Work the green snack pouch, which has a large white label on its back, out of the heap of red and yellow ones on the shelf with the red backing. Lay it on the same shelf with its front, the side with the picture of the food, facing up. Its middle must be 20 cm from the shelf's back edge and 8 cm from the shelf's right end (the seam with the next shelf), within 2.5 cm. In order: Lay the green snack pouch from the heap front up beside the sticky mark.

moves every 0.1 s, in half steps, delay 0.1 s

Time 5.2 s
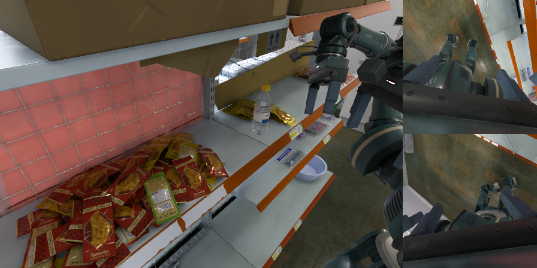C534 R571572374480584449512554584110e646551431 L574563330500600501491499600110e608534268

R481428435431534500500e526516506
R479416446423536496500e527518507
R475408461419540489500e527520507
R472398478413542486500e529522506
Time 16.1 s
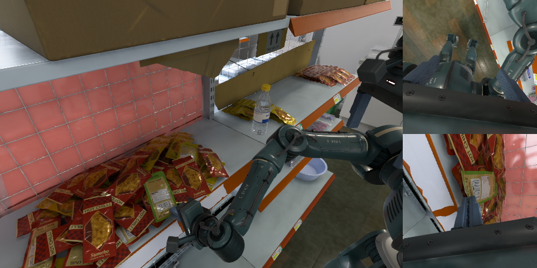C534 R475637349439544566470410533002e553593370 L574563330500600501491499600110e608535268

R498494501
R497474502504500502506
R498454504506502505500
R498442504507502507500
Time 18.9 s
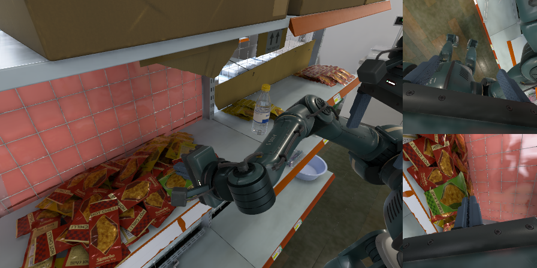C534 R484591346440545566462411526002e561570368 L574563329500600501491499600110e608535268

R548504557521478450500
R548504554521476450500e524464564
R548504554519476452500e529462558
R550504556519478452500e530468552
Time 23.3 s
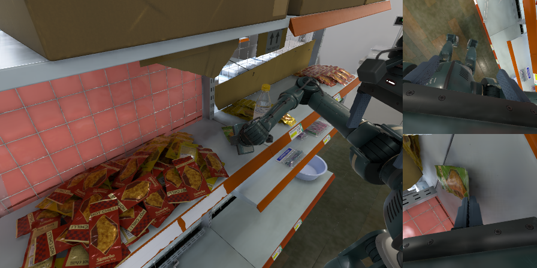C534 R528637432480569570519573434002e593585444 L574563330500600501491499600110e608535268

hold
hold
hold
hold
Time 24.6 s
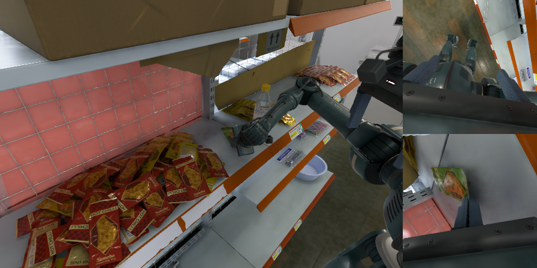C534 R528639431481571568519571432002e592585444 L574563330500600501491499600110e608535268

hold
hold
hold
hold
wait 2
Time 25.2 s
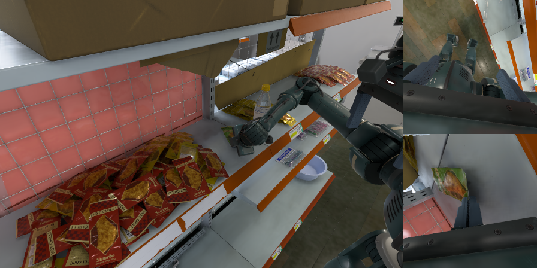C534 R528639431481571568519571432002e592585444 L574563330500600501491499600110e608535268

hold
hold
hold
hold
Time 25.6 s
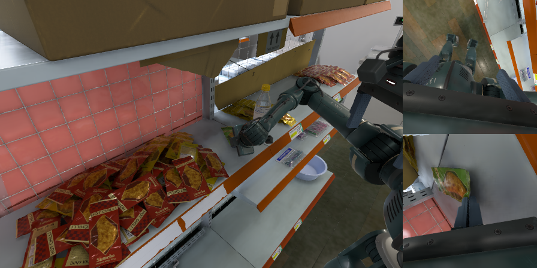C534 R528639431481571568519571432002e592585444 L574563330500600501491499600110e608535268

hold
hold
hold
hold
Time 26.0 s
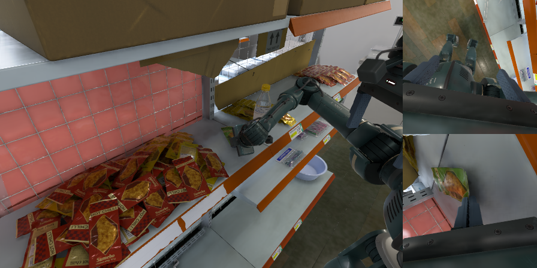C534 R528639431481571568519571432002e592585444 L574563330500600501491499600110e608535268

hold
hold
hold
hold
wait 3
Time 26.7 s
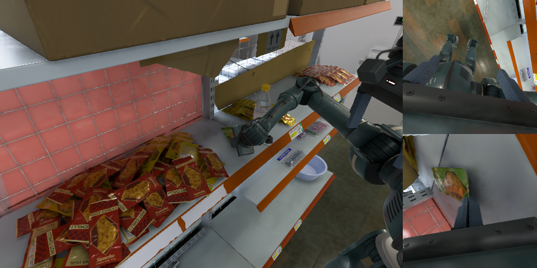C534 R528639431481571568519571432002e592585444 L574563330500600501491499600110e608535268

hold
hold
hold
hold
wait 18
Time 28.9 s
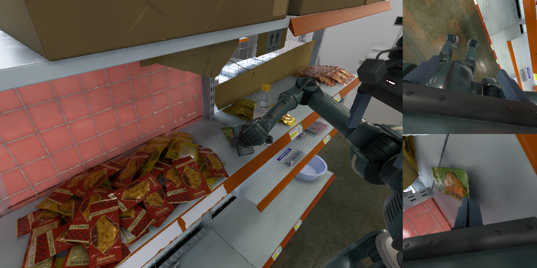C534 R528639431481570568519571432002e592585444 L574563330500600501491499600110e608535268

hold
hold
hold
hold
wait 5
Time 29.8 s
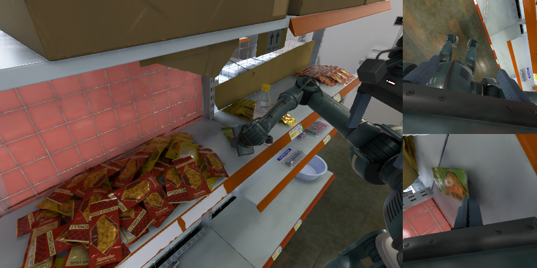C534 R528639431481570568519571432002e592585444 L574563330500600501491499600110e608535268

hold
R494500499500488500500
R490500500500478500500
R489500498500472500500
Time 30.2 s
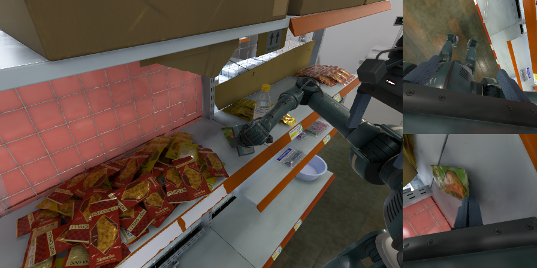C534 R527639431477570567523571433002e593586444 L574563330500600501491499600110e608535268

R489500498500470500500e526524519
R486502498500470500500
R487502499500472500500
R489500498500476500500e523524515
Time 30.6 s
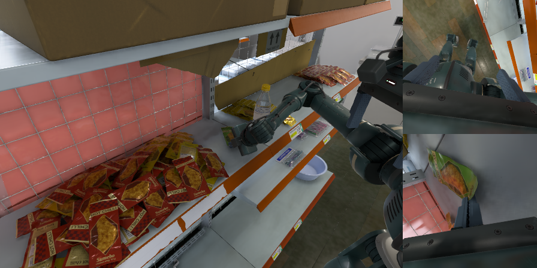C534 R525639431464570561536571439002e598590448 L574563330500600501491499600110e608535268

R493500497500482500500e518520512
hold
hold
hold
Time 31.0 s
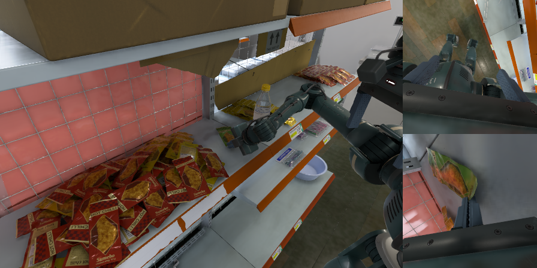C534 R523639430457570557542571443002e602593450 L574563330500600501491499600110e608535268

hold
hold
hold
hold
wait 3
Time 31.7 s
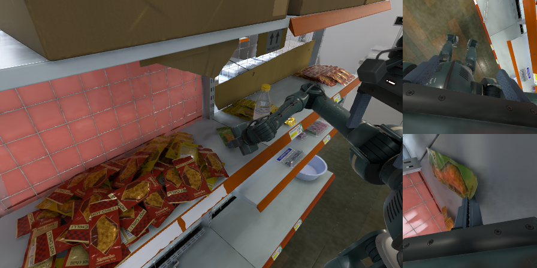C534 R523639430458570557542571443002e602593450 L574563330500600501491499600110e608535268

hold
hold
hold
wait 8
R492500496
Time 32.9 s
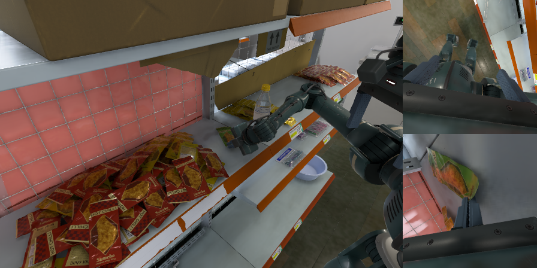C534 R523639430458570557542571443002e602593450 L574563330500600501491499600110e608535268

R485500493
R484500492
R488500494
R493500497
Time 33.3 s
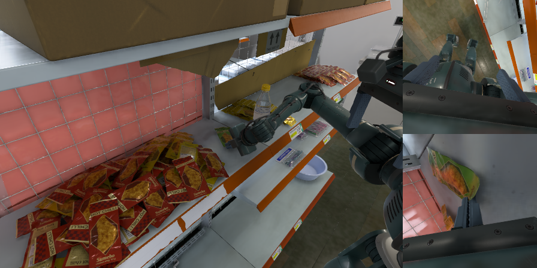C534 R521639429458570557542571443002e599592449 L574563330500600501491499600110e608535268

hold
hold
hold
hold
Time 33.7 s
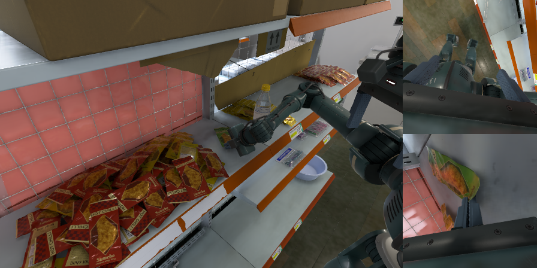C534 R520639429458570557542571443002e598591448 L574563330500600501491499600110e608535268

hold
R498496501500500500522
R496492505
R497490502
R500492500
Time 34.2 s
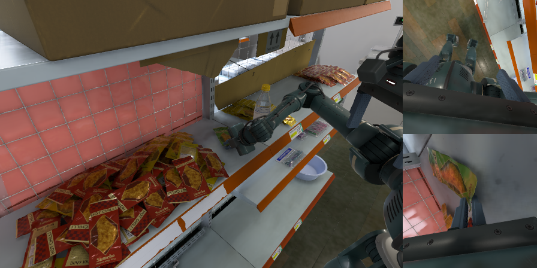C534 R520638429458570557542571443013e598591448 L574563330500600501491499600110e608535268

R506494491
R513494483
R520492473
R526488464
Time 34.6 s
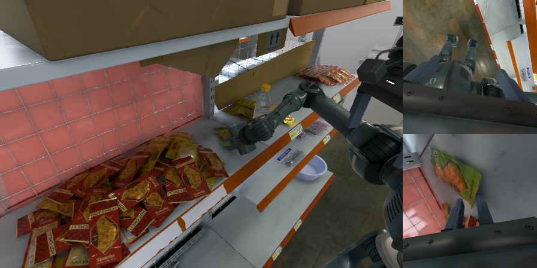C534 R521637428458570557542571443024e598591448 L574563330500600501491499600110e608535268

R534476451
R542466443
R544462441
R541464444
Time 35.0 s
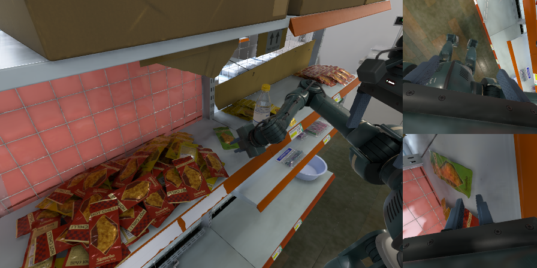C534 R528632418457570557542571444024e597588447 L574563330500600501491499600110e608535268

R532474455
R522482469
R511492485
hold
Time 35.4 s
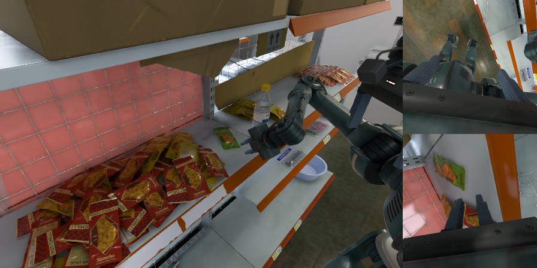C534 R535626409458570557542571444024e594584444 L574563330500600501491499600110e608535268

hold
hold
hold
hold
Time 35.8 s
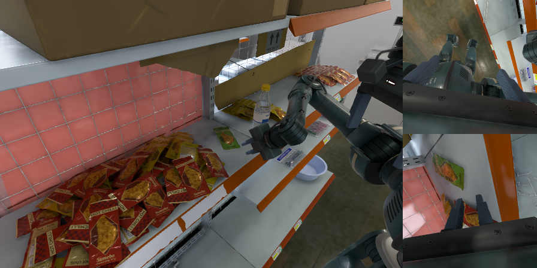C534 R536626408458570557542571444024e593583443 L574563330500600501491499600110e608535268

hold
hold
hold
hold
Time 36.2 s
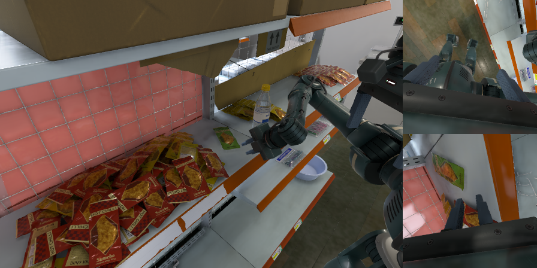C534 R536626408458570557542571444024e593583443 L574563330500600501491499600110e608535268

done
